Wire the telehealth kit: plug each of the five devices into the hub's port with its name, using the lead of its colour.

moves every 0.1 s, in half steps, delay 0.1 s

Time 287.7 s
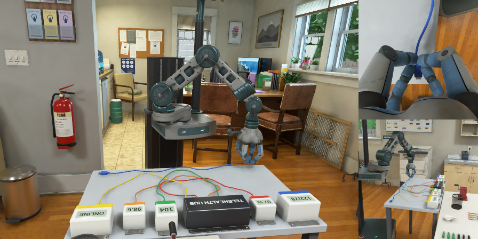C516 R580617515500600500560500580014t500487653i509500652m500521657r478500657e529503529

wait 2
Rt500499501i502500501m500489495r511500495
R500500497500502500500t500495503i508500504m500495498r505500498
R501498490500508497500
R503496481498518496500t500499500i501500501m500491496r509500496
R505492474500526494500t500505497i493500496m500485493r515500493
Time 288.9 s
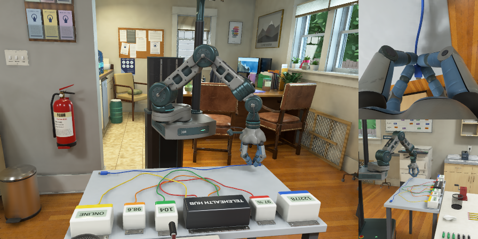C516 R582615504508600496586496551014t500487654i510500652m500520657r478500657e526503526

R508490464498534490500t500502499m500484493
R506492464500536492500
R506492464498536493500
R507490466497534492500m500484492
R507490466497534492500i497500498
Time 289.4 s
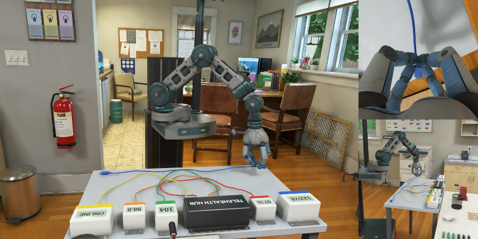C516 R584612495513599491597490524014t500487654i509500652m500520657r478500657e525503524

R507490466497536492500
R507492466497536492500e497510497
R507492466497534492500
R507490466497534492500
R508492464497536492500
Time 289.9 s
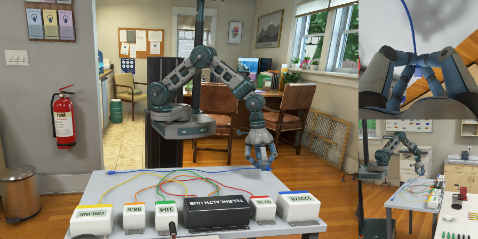C516 R586610484516597483598482488014t500487654i509500652m500520657r478500657e524504522

R510496463498536493500
R511498456503534497500
R517508440510530504500
R523518431514528508500
R524526435516526509500
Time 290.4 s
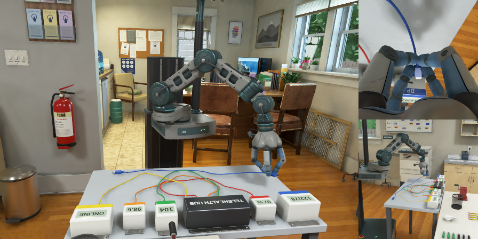C516 R590611470510598485589484458014t500487654i509500652m500520657r478500657e531510513

R522528444516522509500
R516526453514520508500
R514522458510516507500
R510518463509514505500
R506516470507512504500
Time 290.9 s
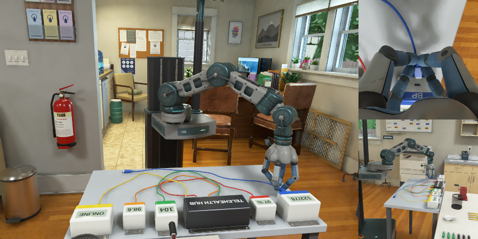C516 R594617459502600495582496443014t500487654i509500652m500520657r478500657e541520503

hold
hold
R500498500
hold
hold
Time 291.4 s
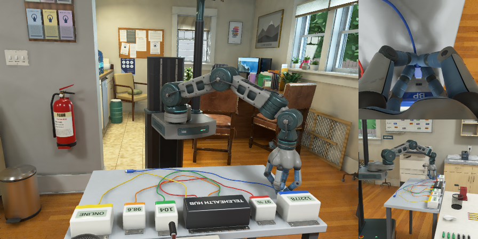C516 R595618456500600498580498439014t500487654i509500652m500520657r478500657e544524499

hold
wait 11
R504498496500508500500
R507498490499512501500
R505498488499510501500
R504498490
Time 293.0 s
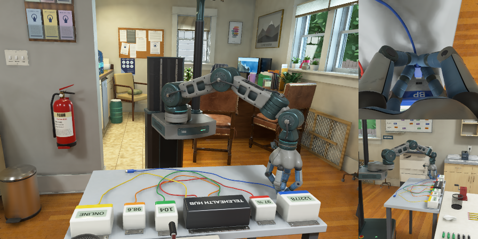C516 R596618455499600497576499435014t500487654i509500652m500520657r478500657e545525499

R501498490
R501500490
R501500490
R501500493
R501500493
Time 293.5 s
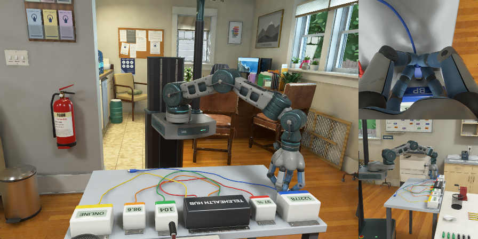C516 R596618452499600497575499434014t500487654i509500652m500520657r478500657e546526498

R501500493
R502500491493500499500e497504506
R501500490487500499500e496500513
R501498487483500498500
R501500484483500498500
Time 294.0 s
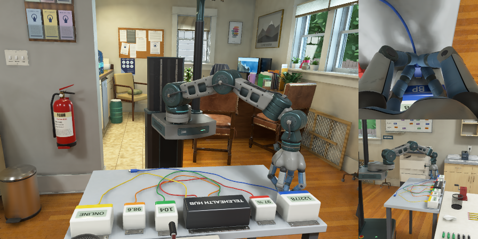C516 R596618451499600493576496435014t500487654i509500652m500520657r478500657e546527499

R501500484486500498500
R502498480487502499500
R502498477487502499500
R501500479490500499500
R499498486
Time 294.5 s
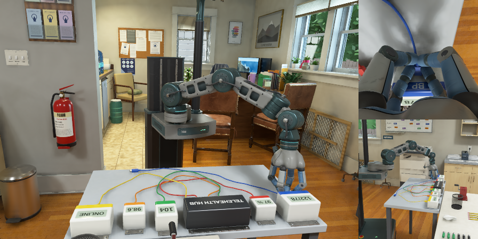C516 R596619450500598482576488436013t500487654i509500652m500520657r478500657e546525502

R500498494
R499498499
R499498501
hold
hold
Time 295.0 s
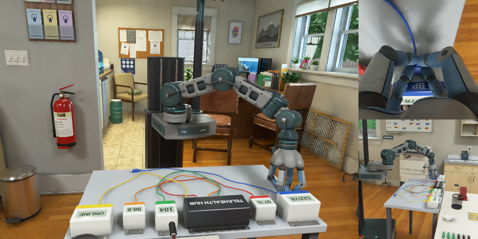C516 R596619450500598480576487436013t500487653i509500652m500520657r478500658e545524503

hold
hold
hold
R500498500
hold
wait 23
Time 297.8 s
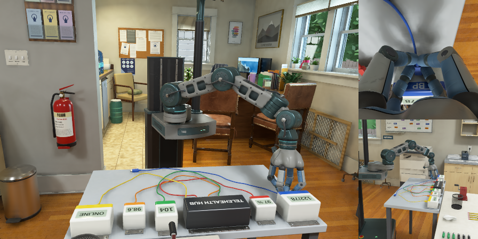C516 R596619450500598480576487436013t500488653i509500652m500520657r478500658e545524503

hold
hold
hold
hold
hold
hold
hold
hold
hold
hold
hold
hold
hold
Ri497500499
hold
hold
Rr517500492
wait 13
R500500500t500501500i498500499m500486493r515500493
R500500500500500500500t500495502i505500502m500494497r508500496
Rt500488503i514500504m500503499r499500498
R500500503t500486504i517500505m500507500r496500500
Rt500487503m500507500r496500500
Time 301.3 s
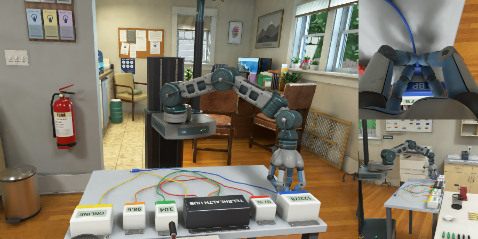C516 R596619450500598480576487436018t500484654i514500654m500521657r476500658e545524503

R500500503t500492502m500506501
R500500503t500498500m500502500
R497498503t500501500
R497490503t500502500m500499500
R497482506500502500500t500498500i503500500m500502500r498500500
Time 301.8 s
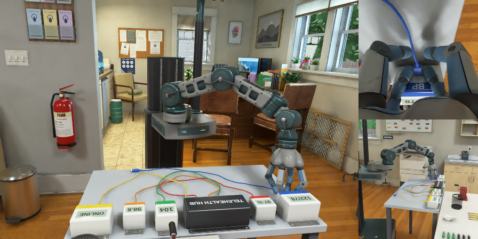C516 R596618451500598480576487436037t500472657i527500657m500528657r472500658e545524504

R495470514500506497500
R487460520497512494500t500498500i503500500r498500500
R456460527495518490500
R428468534494524489500
R408478535494528486500e410448539
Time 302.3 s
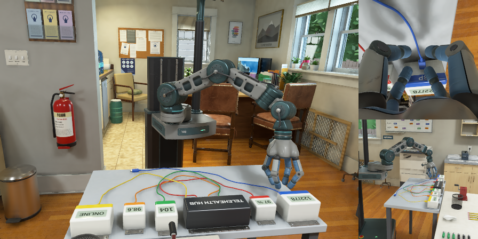C516 R592611455503597478569482430040t500470658i530500658m500529657r470500658e538515508

R402488535494528486500e407456542
R398492534494528486500
R398492534494528486500
R400492535494526486500
R401494534494526486500
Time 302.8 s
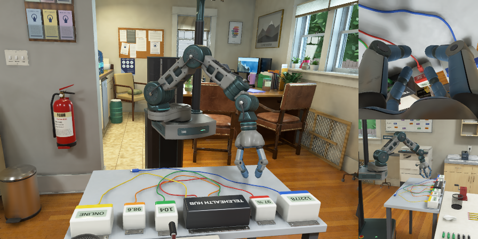C516 R563606465510594468543467416040t500470658i530500658m500530657r470500658e510500522

R399494533494528486500
R398494534494528486500
R400496535494528486500
R400498535495528487500
R401500534502528491500
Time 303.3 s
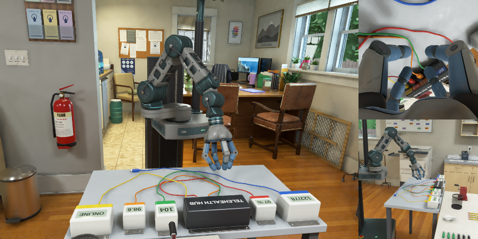C516 R539605473513591460518458411040t500470658i530500658m500530657r470500658e495493532

R401502534508530494500e446484535
R402506535514530497500e449490532
R402506535518530498500
R401508534521530501500
R402508532521528501500
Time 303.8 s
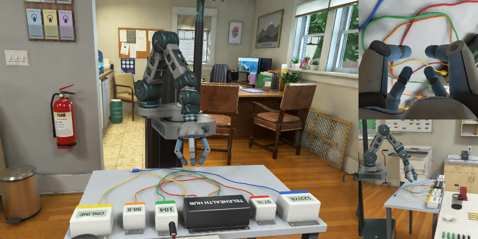C516 R511606482508593464490465407040t500470658i530500658m500530657r470500658e480489542

R404510534520528499500
R402510535520530499500
R401510534521530498500
R401510534521530498500
R404512534520530499500
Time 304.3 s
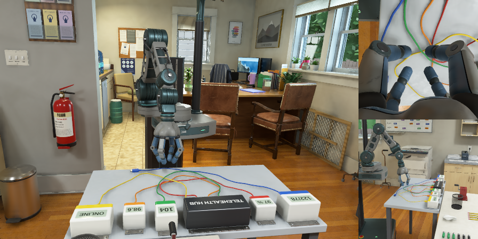C516 R482609493501599483461485409040t500470658i530500658m500530657r470500658e466487545

R408512532517528499500
R423514527514524499500
R441516519514520499500
R465526511511516500500e485518478
R482532505507512501500e493522475
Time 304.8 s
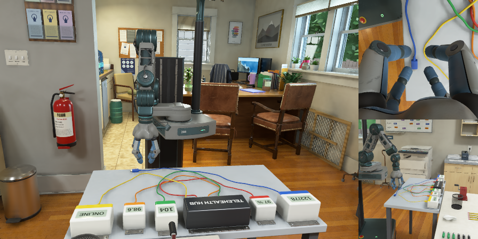C516 R462612500500600496443497418040t500470658i530500658m500530657r470500658e459488544

R494522503504506501500
R500508500
hold
hold
R499508501500490500500
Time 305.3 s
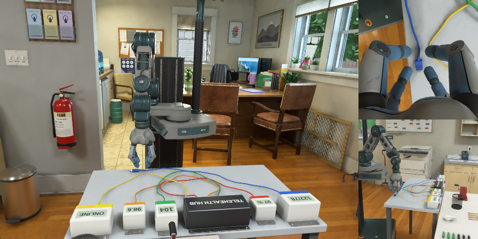C516 R460617501500600500438500421040t500470658i530500658m500530657r470500658e459491540

R497518503500480500500
R499524504500480500500
R499522504499484499500
R499520501
R499518501
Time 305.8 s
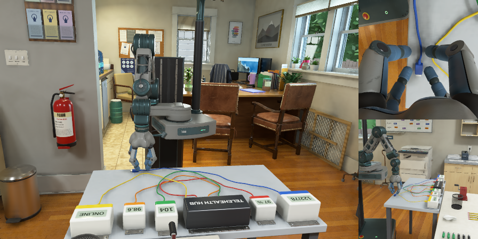C516 R460622502500600500450500413040t500470658i530500658m500530657r470500658e458494537

R500512500
R500508500t500506500i494500500m500495500r506500500
R500504497t500512500i488500500m500489500r512500500
R503504494t500512500i488500500m500488500r512500500
Rt500502499i496500499m500496499r504500499
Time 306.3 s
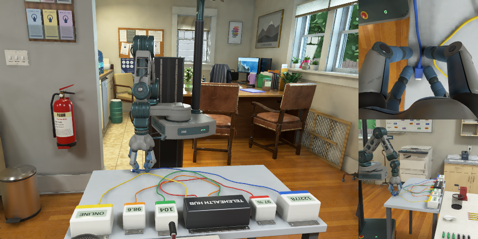C516 R459624502500600500450500413030t500476658i525500658m500525657r475500658e458495535

Rt500502497i494500496m500493496r507500496
Rt500504495i490500493m500488492r513500492
Rt500506497m500487493r514500493
hold
R500500500500500500500t500502500i497500499m500487494r513500494
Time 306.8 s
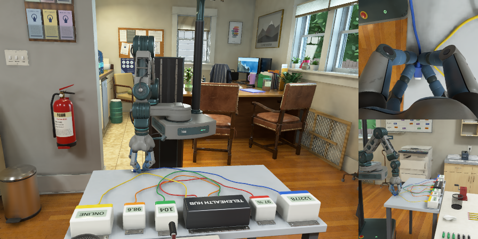C516 R460624501500600500450500413017t500485653i511500652m500522656r479500656e458495535

R500494500r514500494
R500488500t500502500m500486494
R503480500i498500499
R506474503i497500499
R509474502t500502499m500485494r515500493
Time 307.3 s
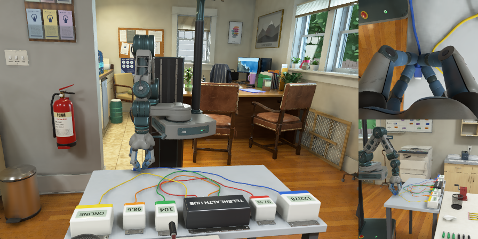C516 R460622501500600500450500413016t500487654i510500652m500521656r479500657e458494536

R509478502
R507488501i497500499
Rm500485493
Rr516500493
hold
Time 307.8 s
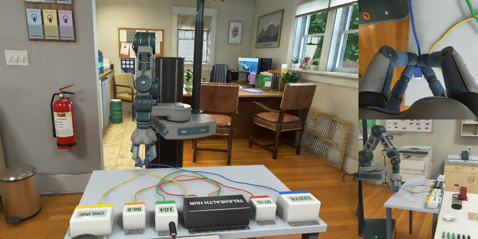C516 R462617502500600500450500413015t500487654i509500652m500521657r479500657e459491540

hold
Rt500502499
hold
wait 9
R506494497499492501500
R511486494497484503500
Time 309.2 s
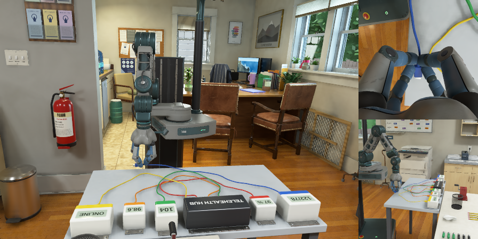C516 R462617501500600500451500413015t500487654i509500652m500521657r479500657e459491540

R517480491496476504500
R521478489495470506500
R522474488493466505500
R522474488493464505500
R524474489493464507500
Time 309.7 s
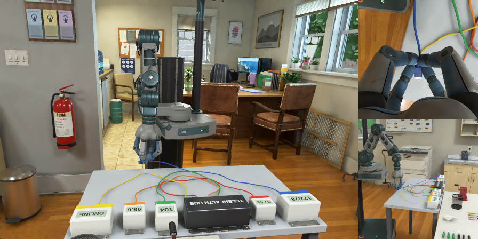C516 R466611499497600494475493403015t500487654i509500652m500521657r479500657e462488544

R525474488493466507500
R523474486493466505500
R523474486493464505500
R525476488493464507500
R526476486493466507500
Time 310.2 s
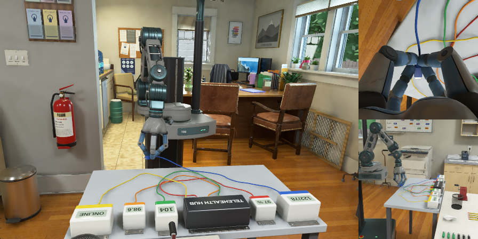C516 R473604495494599486509486401015t500487654i509500652m500521657r479500657e464485549

R528478487493466505500
R528480487493466505500
R529482486495466506500
R532486486493464507500
R532488486492464506500e506502508
